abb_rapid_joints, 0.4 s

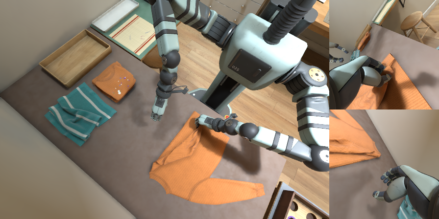R joints 137 43 37 123 37 12 -36, 489 -191 904, 0 -1 -100, 96 29 0, 36, tips 12 15 105, 18 64 105, 3 63 106, -11 64 103. L joints 89 35 75 121 38 6 -96, 361 -6 805, 1 -4 -100, -7 100 -4, 1, tips 15 -35 103, 17 -50 105, 3 -48 105, -11 -45 102. Torso joints 664. Base. Camera 711 -55 1616, -33 -18 -93, -61 79 7
T_ROB_R: MoveAbsJ [136.6,43.2,37.4,123.1,37.2,12.3,-36.1], vmax, fine, tool0;
T_ROB_R: g_MoveTo 35.7;
T_ROB_R: Set_thumb [12.0,15.2,104.5];
T_ROB_R: Set_index [17.5,63.5,105.3];
T_ROB_R: Set_middle [3.0,63.4,105.5];
T_ROB_R: Set_ring [-10.8,63.5,102.6];
T_ROB_L: MoveAbsJ [89.4,34.8,75.2,121.1,37.7,6.4,-95.8], vmax, fine, tool0;
T_ROB_L: g_MoveTo 1.5;
T_ROB_L: Set_thumb [15.2,-35.1,102.9];
T_ROB_L: Set_index [17.3,-50.2,105.3];
T_ROB_L: Set_middle [3.3,-48.2,104.8];
T_ROB_L: Set_ring [-10.8,-45.0,102.3];
Set_torso [664.3];
Set_base [0.0,0.0,0.0];

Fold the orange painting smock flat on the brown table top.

T_ROB_R: g_MoveTo 35.9;
T_ROB_R: Set_thumb [12.2,15.7,104.6];
T_ROB_R: Set_index [17.5,63.6,105.3];
T_ROB_R: Set_middle [3.0,63.5,105.5];
T_ROB_R: Set_ring [-10.8,63.6,102.6];
T_ROB_L: g_MoveTo 16.3;
T_ROB_L: Set_thumb [11.9,-23.9,104.7];
T_ROB_L: Set_index [17.3,-52.2,105.3];
T_ROB_L: Set_middle [3.3,-53.9,104.9];
T_ROB_L: Set_ring [-10.8,-53.0,102.3];
Set_base [-0.2,0.2,0.0];
